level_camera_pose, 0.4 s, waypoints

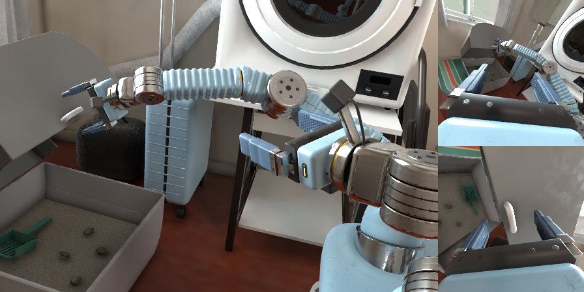R -313 453 1007, -83 49 25, -47 -87 14, 94. L 109 246 540, -51 16 85, 83 -19 53, 94. Camera 1054, 5 45 89, 99 -10 0
R422613502417549525453413514094 L527561385449516585583481553094

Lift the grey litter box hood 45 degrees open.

R434606498417549525453413514094
